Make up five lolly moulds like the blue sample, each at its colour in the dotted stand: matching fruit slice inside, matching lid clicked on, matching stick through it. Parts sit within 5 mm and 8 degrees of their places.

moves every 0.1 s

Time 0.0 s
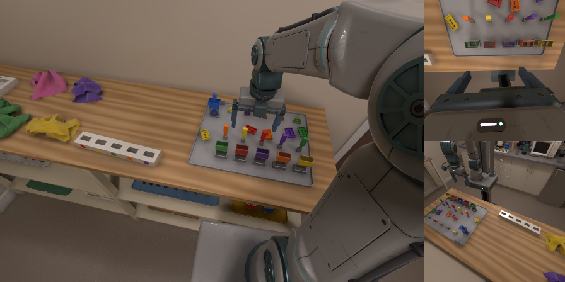C552 R530609349501600500599499486110e539515269

hold
B497500495
B488500482
B475501464
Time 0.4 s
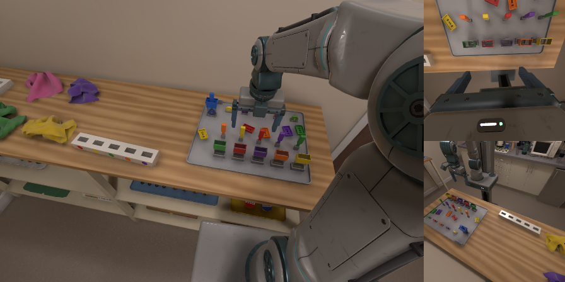C552 R530609348501600500599499486110e539515270

R501499498 B464502448
B457502439
R501500499 B454503435
B454503434
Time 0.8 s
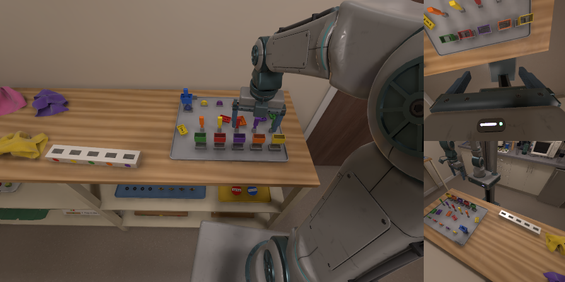C552 R531609348501600500599499486110e539515272

B457503438
B464502450
R499500501 B474501464
B486501482
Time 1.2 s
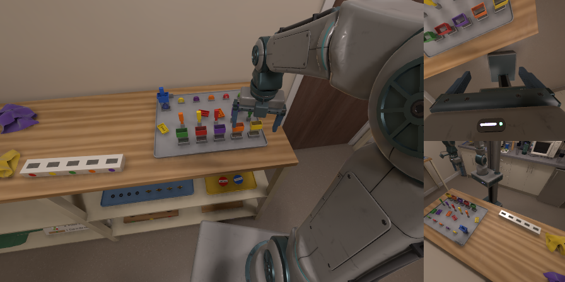C552 R530609349500600500599500486110e539515271

B493500498
R499501502 B489500515
R499500500 B478500530
R498498497 B465499545
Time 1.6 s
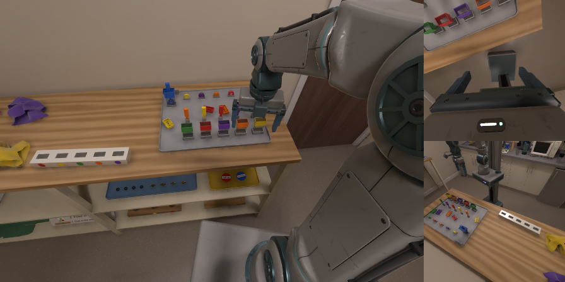C552 R530609348500600500599499486110e540515271

B455498558
B448497567
R500500499 B443496572
R500500499 B441496574
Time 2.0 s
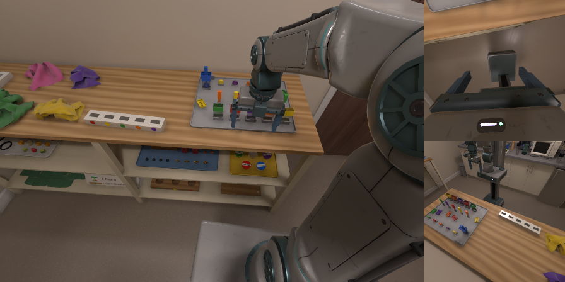C552 R530609348501600500599499486110e541515273

B442496572
B446496567
B452497560
B461498548
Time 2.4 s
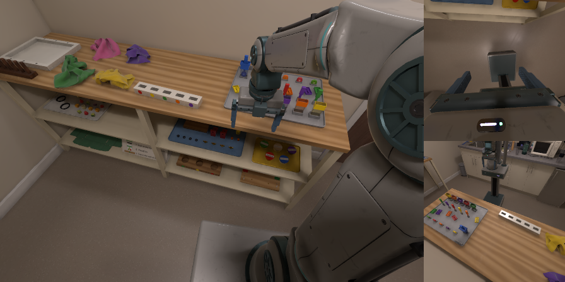C552 R530609349501600500599499486110e540515272

B471498534
B483499520
R502501501 B496499507
R502501502 B508499508
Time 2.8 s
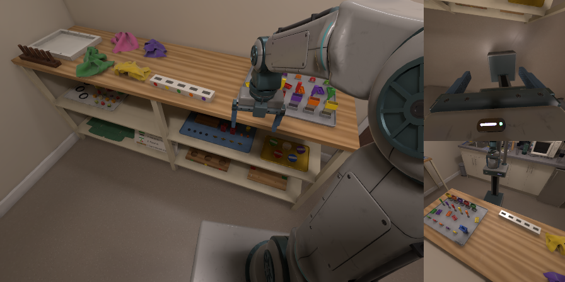C552 R530609349501600500599499486110e539515269

B518500522
B526500541
B534501555
R499500500 B541502564
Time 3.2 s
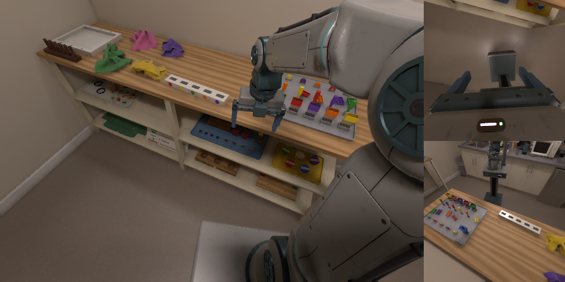C552 R530609349501600500599500486110e539515268

B547503572
B550503576
B551504577
B551504576
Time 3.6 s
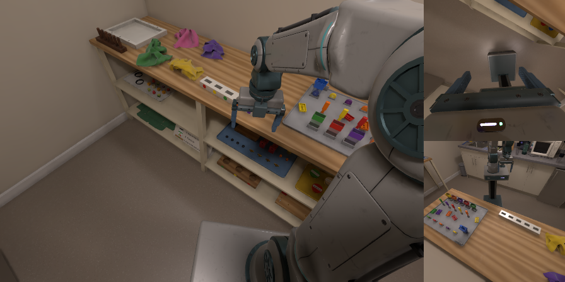C552 R530609348501600500599499486110e539515267

R499500500 B548503572
B543503563
B537502555
R500499499 B529502543
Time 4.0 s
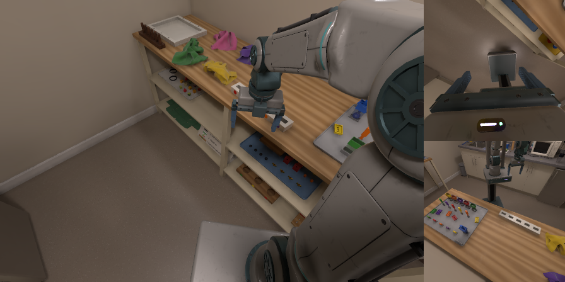C552 R530609348501600500599499486110e539515268

B520501529
R501499499 B510501514
R502499499
hold
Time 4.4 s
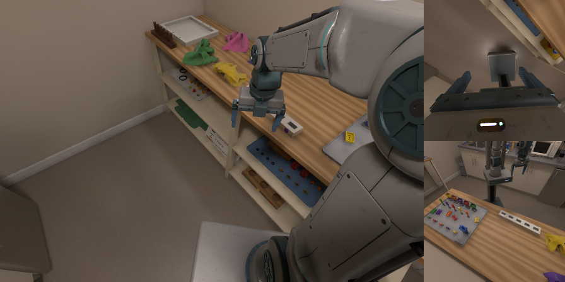C552 R530609349501600500599499486110e539515270

hold
R500501500
hold
hold
hold
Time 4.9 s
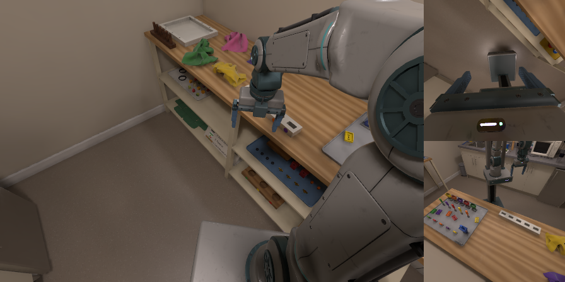C552 R530609348501600500599499486110e539515269

hold
B502500497
B506500488
B512500476
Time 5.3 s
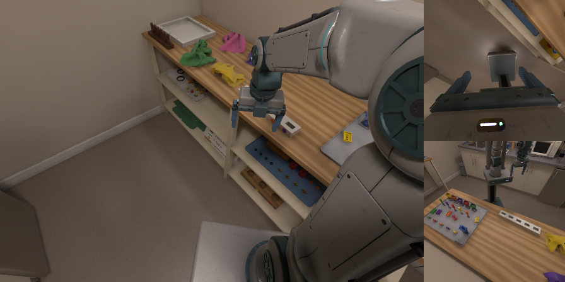C552 R530609349501600500599499486110e539515269

B517499463
B523499451
R502500500 B528498442
B532498435
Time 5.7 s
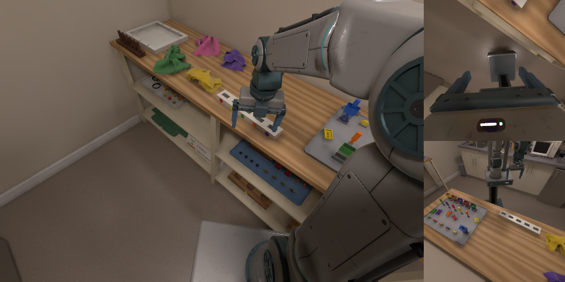C552 R531609348501600500599499486110e538515268

B535497427
B537497423
R501500501 B538497420
B539497421
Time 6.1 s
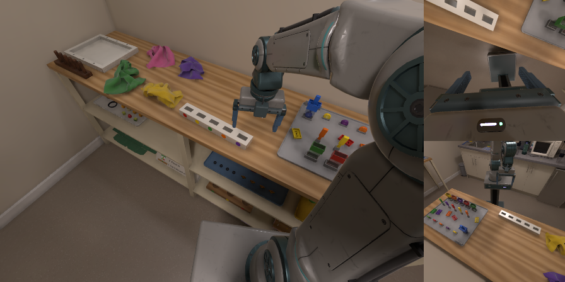C552 R531609349501600500599499486110e538515267

B539496420
B538496423
B536497429
R500500499 B533497438
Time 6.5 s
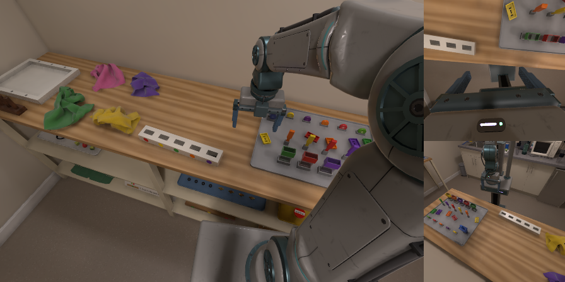C552 R531609348501600500599499486110e538515268

B529498444
B524498453
B519498464
R499499499 B514499474
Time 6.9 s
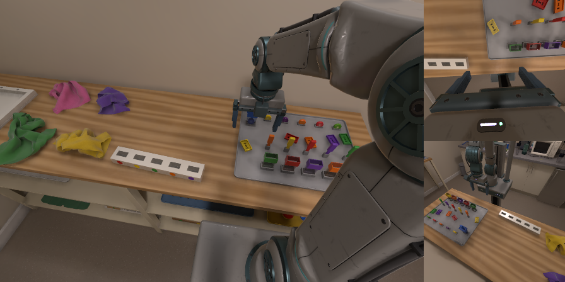C552 R531609348500600500599499486110e539515269

B508499486
R498500499
hold
hold
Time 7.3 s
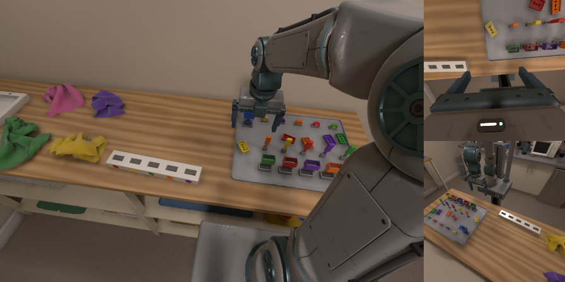C552 R530609348501600500599499486110e539515270

hold
R507503500500498500460 B500500500
R513506498500494500460
R517508498500489500460
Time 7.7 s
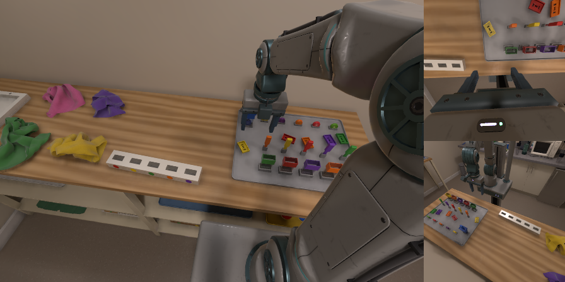C552 R534611348501600500600499493070e539515270

R518509499500485500474
R517509499500482500500
R517508498500481500500
R517508498500481500500
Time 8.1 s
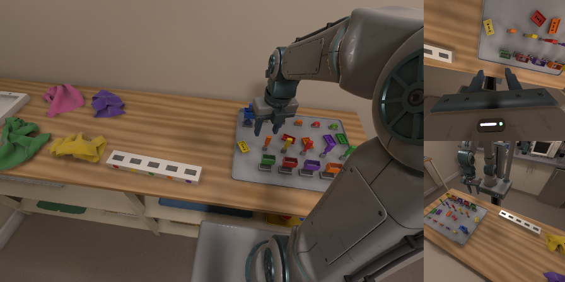C552 R541615347500600500598500519048e540515270

R517508498500482500500
R516509499500482500500
R517508499501481500500
R517508498501481500500
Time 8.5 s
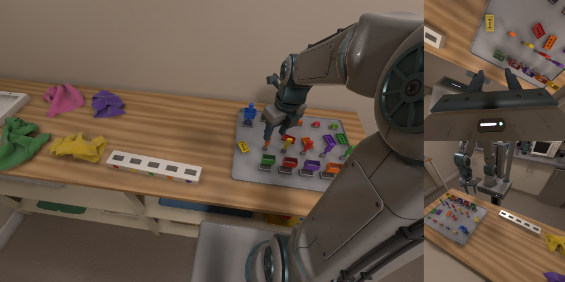C552 R549618347500600500589500546048e542515272

R517508498500482500500
R517508498500482499500
R516508499500481499500
R516508498500481500500
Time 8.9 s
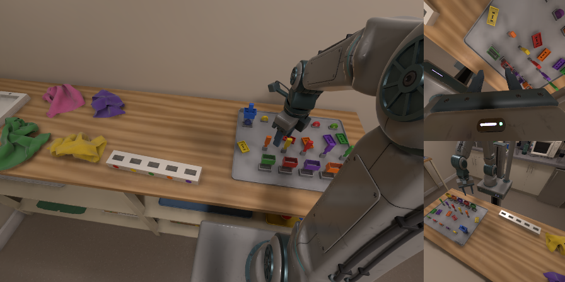C552 R556622346500600500572500569048e543515274

R517509498500482500500
R517509499500482500500
R516509499500481500500
R516509498500481500500
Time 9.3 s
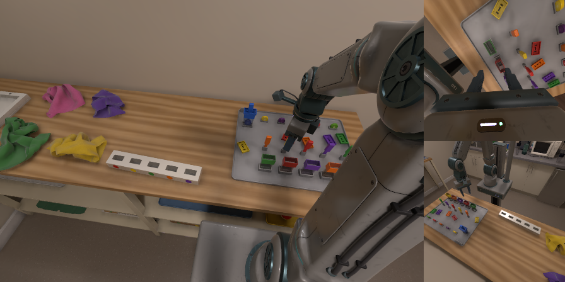C552 R563626345500600500550500586048e545516277

R516510498500481500500
R515511499500482500500
R514512499500482499500
R515516498500484499500
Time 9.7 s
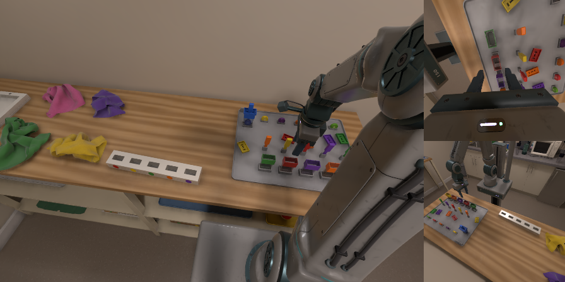C552 R569631345500600500525500597048e548517280

R514519498500487500500
R509522499500492500500
R502521500
R499515500
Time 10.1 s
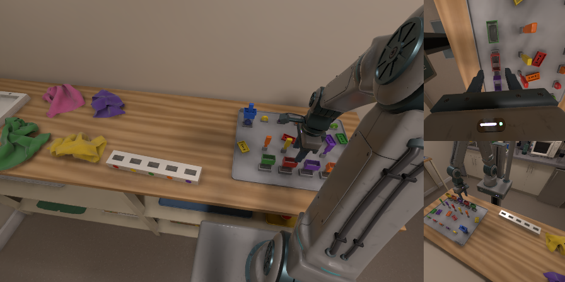C552 R572640345500600499515501599048e551519287

R500508499
hold
R500500500
hold
hold
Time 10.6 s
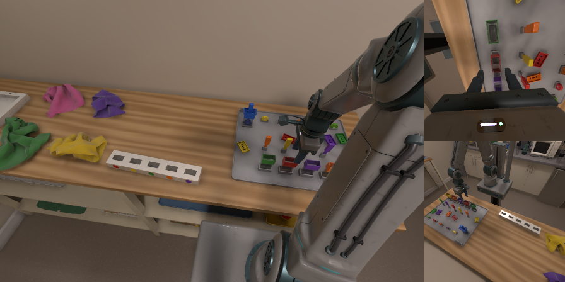C552 R572641345500600500515500599048e551520288

R499509501
R498520503
R498529504500499500500
R499531503
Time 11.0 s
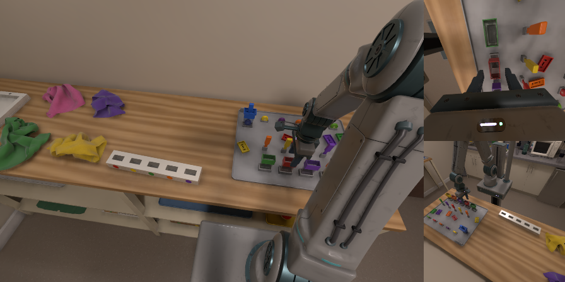C552 R571651346500600499515501599048e553522294

R499525500
R500516500
R500507500
hold
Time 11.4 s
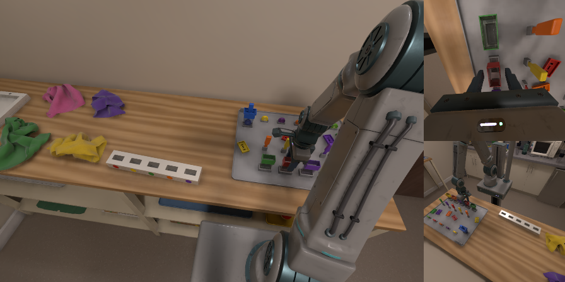C552 R571657346500600500514500599048e556525300

hold
R500500500500500500460
R500500500500500500460
R500500500500500500464
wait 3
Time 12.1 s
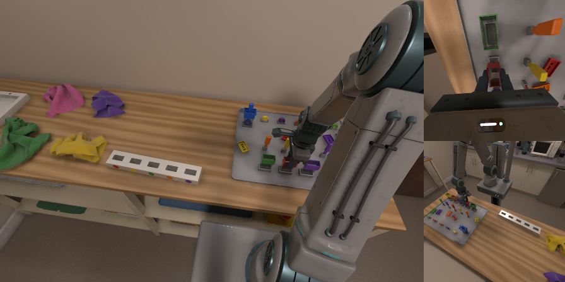C552 R571657346500600500514500599025e556525300

R500495500
R500490500
R500483500
R500475500
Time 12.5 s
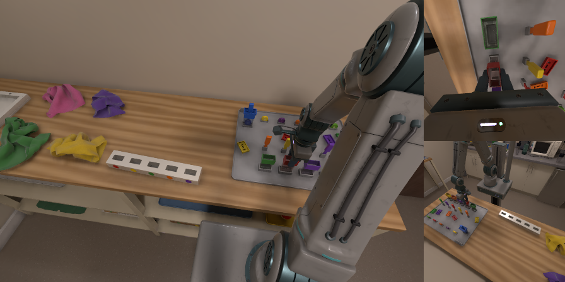C552 R571653346500600500514500599025e554524297

R496464500
R491455501
R480454502
R468460503
